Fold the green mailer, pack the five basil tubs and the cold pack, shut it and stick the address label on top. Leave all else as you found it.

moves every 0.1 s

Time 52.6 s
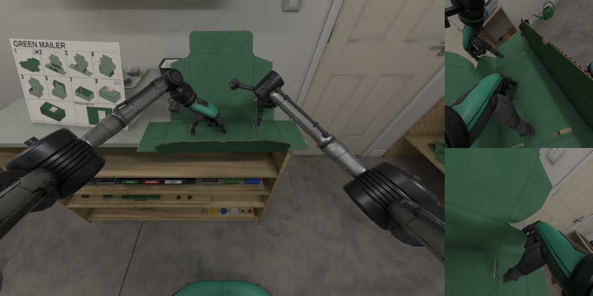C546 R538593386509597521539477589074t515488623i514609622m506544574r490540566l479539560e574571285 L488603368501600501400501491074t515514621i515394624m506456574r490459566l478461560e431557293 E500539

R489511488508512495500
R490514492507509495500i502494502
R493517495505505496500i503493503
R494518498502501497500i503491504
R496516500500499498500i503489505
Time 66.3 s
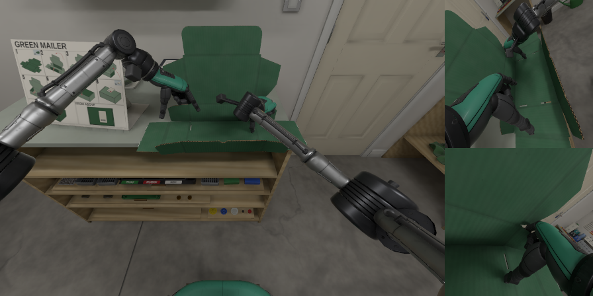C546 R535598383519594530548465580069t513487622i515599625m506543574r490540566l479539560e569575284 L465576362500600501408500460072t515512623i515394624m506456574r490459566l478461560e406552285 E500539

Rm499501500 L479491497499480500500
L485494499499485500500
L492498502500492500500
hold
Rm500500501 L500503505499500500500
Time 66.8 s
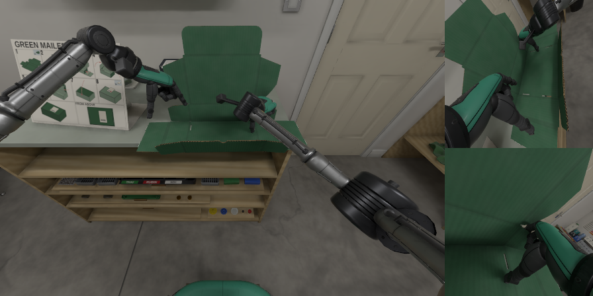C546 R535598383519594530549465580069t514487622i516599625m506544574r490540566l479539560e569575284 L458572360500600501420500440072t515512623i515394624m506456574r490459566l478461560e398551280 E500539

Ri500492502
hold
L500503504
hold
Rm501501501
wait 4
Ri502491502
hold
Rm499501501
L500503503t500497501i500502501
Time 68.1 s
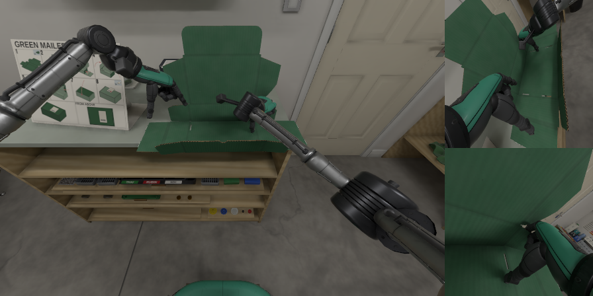C546 R535598383519594530548465580069t514487622i516598625m506544574r490540566l479539560e569575284 L458572360500600500419500441072t515512623i515394624m506456574r490459566l478461560e399551280 E500539

L500505498499496498500t500493502i500505502
Ri501493502 L500509491499490494500t500492501i500506501
L500514482498483490500t500489500i500510501
L500518474498478488500t500498501i500504501e469505463
L500523474498478488500t500487502i500513502m500500498r500500498l501499499
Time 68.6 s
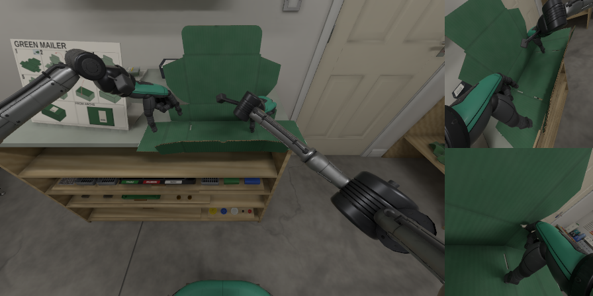C546 R535598383519594530549465580070t514487622i516600625m506544575r490540566l479539560e569575284 L459577349514599500439509422057t515502625i515404626m506456574r490459566l478461560e389553269 E500539

Ri500491502 L501528478498481489500t500497499i500499499m500500501r500501500l501499500
Rm499500500 L501535489498488493500t500499499i500499499m500500501
L501540500t500505498i500495498r500500501
L501534515t500501499i500501499
L501521527i500503500
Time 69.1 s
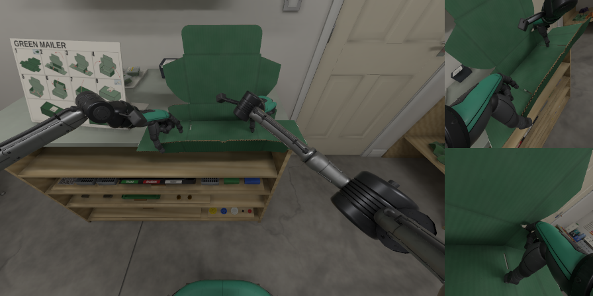C546 R535598383519594530548465580069t514487622i516599625m505543574r490540566l479539560e569575284 L459593347522597501451512414052t516499624i515407625m506456574r490460566l479460560e384557260 E500539

L505506534500500499500t500491501i500508501m500500499r500500499
Rm501500501 L510498537t501478500i501520501m500500497r500500497l500500498
L519495534501500499500t500499500i500500499m501500500r500500499l500501500
Rm501501501 L527495529501500498500t500505500m500500501r500500501
L533497520502500498500t499511499i499489499l500500501
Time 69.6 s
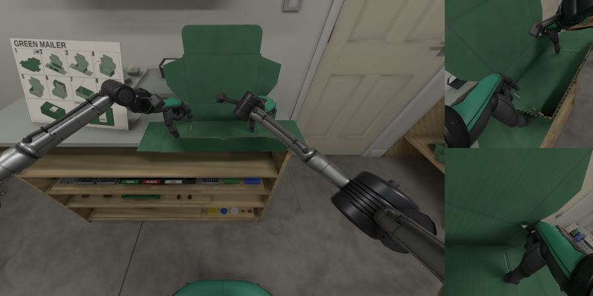C546 R535598383519594530548465580069t513487622i515599625m506543574r490540566l479539560e569575284 L468591362525597502451515414048t514497625i515411625m506456574r490460566l479461559e395561272 E500539

Rm500501500 L537499510t500506499r500500501
L537502499501500499500e513502510
L535504492
L526506490t502499500
L516507492t503498501
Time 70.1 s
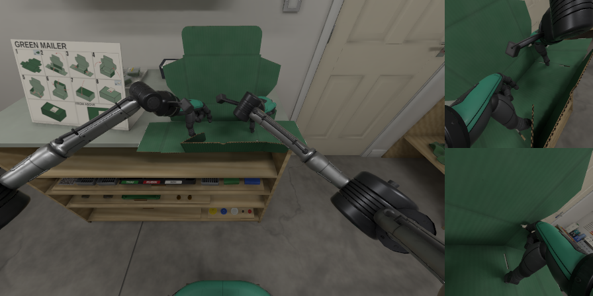C546 R535598383519594530548465580069t513487622i515599625m506543574r490540566l479539560e569575284 L484592359526596504451517414052t513500624i515409625m506456574r490460566l479461559e402564277 E500539

L508505497t503498501
Ri502492502 L503503502t503498501
L498502506t502498500
L493500509
Rm500501501 L484496514t501499500
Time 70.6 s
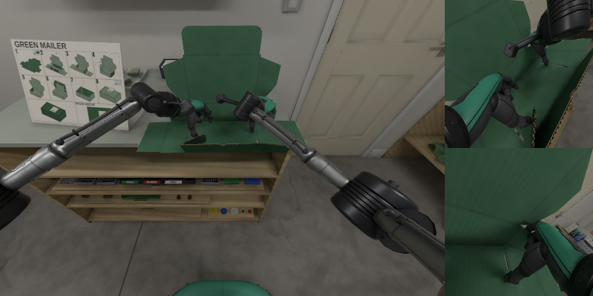C546 R535598383519594530548465580069t513487622i516599625m506543574r490540566l479539560e569575284 L484591359526596504451517414049t516496624i515409625m506456574r490460566l479461559e402564277 E500539

L476492518
L471487516
L470481512499500501500t499502500i500498500
L473472508498499501500
Rm499501501 L477466506497498500500t499502500
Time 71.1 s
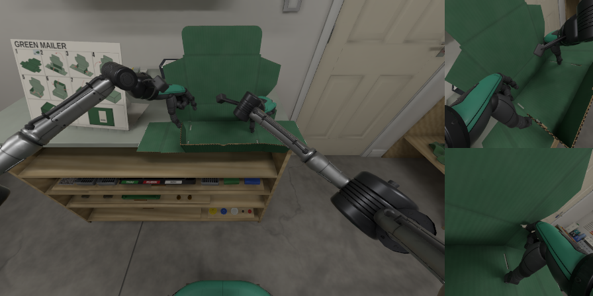C546 R535598383519594530548465580069t513487622i516599625m506544574r490540566l479539560e569575284 L469579364526597503452516414051t515498625i515408626m506456574r490460566l479461559e398559276 E500539

L478474511493494497500t499506500i500494500
L478487518488489494500t500506500
L485498516489491494500
Ri500492502 L494501510
L499502505
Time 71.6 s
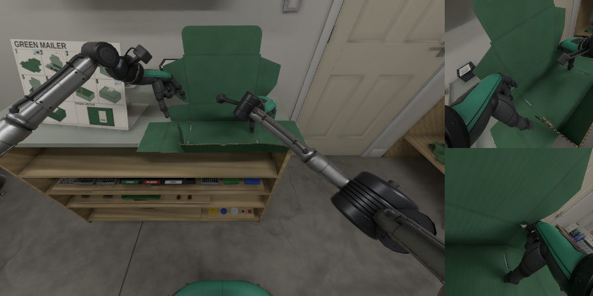C546 R535598383519594530549465580070t514487622i516600625m506544574r490540566l479539560e569575284 L462573367533594494463507408060t515504624i515402625m506456574r490460566l479461559e398555278 E500539

Rm500500501
Lt500501500i500499500
Ri500491502 L493506511495495498500t500505499i500495499
L483509522487487493500t500503500i500497500
L476512528482482490500t500505499i500496499
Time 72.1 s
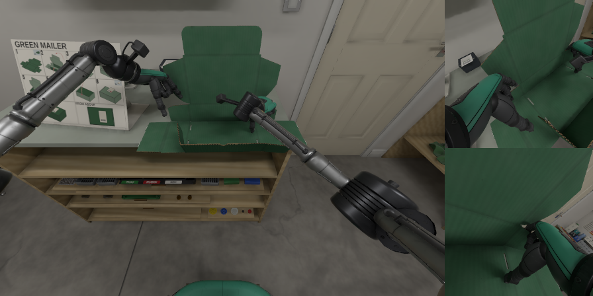C546 R535598383519594530548465580069t514487622i516599625m506543575r490540566l479539560e569575284 L458574372540591488474499403067t515508624i515398625m506456574r490460566l479461559e400555280 E500539

Ri500492502m500501500 L475515528481482489500t500504499i500497499
L481522522485486492500
L488532514491491495500i500496499
L494534502496497499500e497508495
L497529490500503502500
